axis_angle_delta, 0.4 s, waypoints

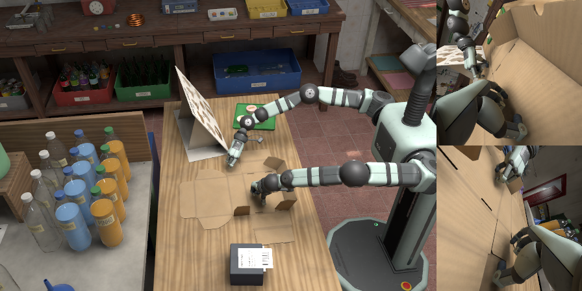R 710 -168 826, 33 5 -94, 40 90 18, 26, tips 13 13 91, 13 65 92, 5 37 62, -8 34 55. L 624 36 820, 14 6 -99, -23 97 2, 25, tips 16 -13 90, 14 -64 90, 5 -37 63, -9 -34 55. Base. Camera 831 1120 2069, -4 -75 -65, -99 9 -5

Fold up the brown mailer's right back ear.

right position: 0.2 -0.1 -0.4; rotation: 0.53 0.83 0.18 0.3; gripper: 2.5; thumb: 0.0 0.0 0.0; index: 0.0 0.0 0.0; middle: 0.0 0.0 0.0; ring: 0.0 0.0 0.0
left position: -0.1 0.3 -2.0; rotation: 0.80 0.58 0.14 1.8; gripper: 3.3; thumb: 0.1 0.1 0.0; index: -0.3 -1.4 0.5; ring: 0.0 0.0 0.0
base: 0.0 0.0 0.0
